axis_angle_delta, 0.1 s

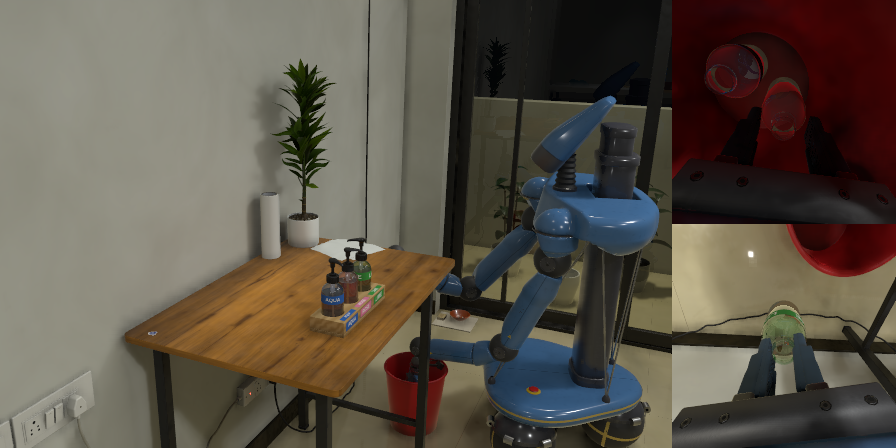R 630 -143 411, 15 2 -99, 0 100 2, 23. L 481 49 128, 0 0 -100, -33 94 0, 50. Base. Camera 413 2251 1500, 16 -94 -30, -98 -17 1

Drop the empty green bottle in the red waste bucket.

right position: 0.0 0.0 0.0; gripper: 0.0
left position: 0.0 0.0 0.0
base: 0.0 0.0 0.0
